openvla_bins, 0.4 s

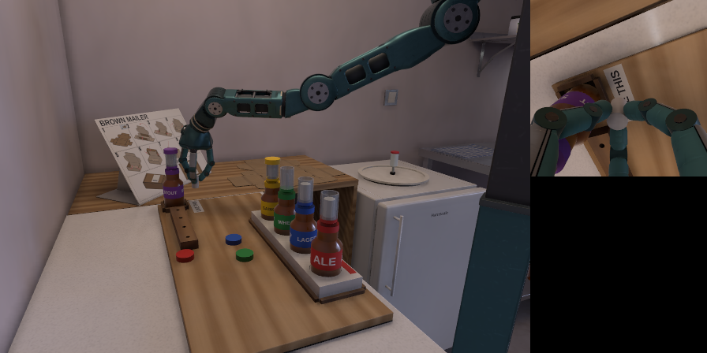R -208 1 1033, -9 94 33, 86 24 -44, 16, tips 0 -16 152, 13 7 152, -15 9 152. Base. Camera 1314, 0 -96 -28

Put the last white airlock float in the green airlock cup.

128 109 122 128 128 128 1 128 128 128 128 128 128 128 128 128 128 128 128
